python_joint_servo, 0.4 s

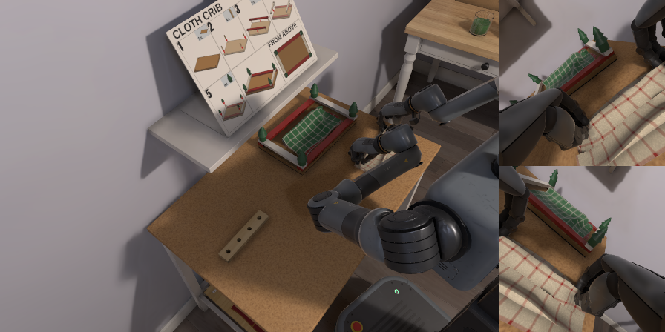R joints 57 92 -100 117 18 -21 78, 512 -318 16, 0 0 -100, 97 24 0, 0, tips 17 40 121, 24 57 123, 6 56 123, -14 42 57. L joints 51 7 -81 92 14 -100 105, 464 -134 17, 0 2 -100, -97 -24 0, 1, tips 17 -40 121, 24 -58 124, 6 -57 124, -14 -42 57. Torso joints 646. Base. Camera -42 614 1058, 55 -32 -77, -59 -80 -9
right.servo_j([0.995, 1.605, -1.754, 2.042, 0.307, -0.359, 1.368])
right.gripper.move(0.000)
right.move_thumb(0.017, 0.040, 0.121)
right.move_index(0.024, 0.057, 0.123)
right.move_middle(0.006, 0.056, 0.123)
right.move_ring(-0.014, 0.042, 0.057)
left.servo_j([0.888, 0.129, -1.410, 1.611, 0.248, -1.737, 1.830])
left.gripper.move(0.001)
left.move_thumb(0.017, -0.040, 0.121)
left.move_index(0.024, -0.058, 0.124)
left.move_middle(0.006, -0.057, 0.124)
left.move_ring(-0.014, -0.042, 0.057)
torso.move(0.646)
base.move(0.000, 0.000, 0.000)

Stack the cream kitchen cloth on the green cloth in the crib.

right.servo_j([1.000, 1.610, -1.756, 2.050, 0.314, -0.363, 1.363])
right.move_thumb(0.018, 0.046, 0.120)
right.move_index(0.024, 0.052, 0.123)
right.move_middle(0.006, 0.053, 0.122)
right.move_ring(-0.013, 0.043, 0.057)
left.servo_j([0.890, 0.129, -1.405, 1.613, 0.252, -1.741, 1.825])
left.gripper.move(0.000)
left.move_thumb(0.018, -0.048, 0.119)
left.move_index(0.024, -0.052, 0.123)
left.move_middle(0.006, -0.053, 0.122)
left.move_ring(-0.013, -0.042, 0.057)
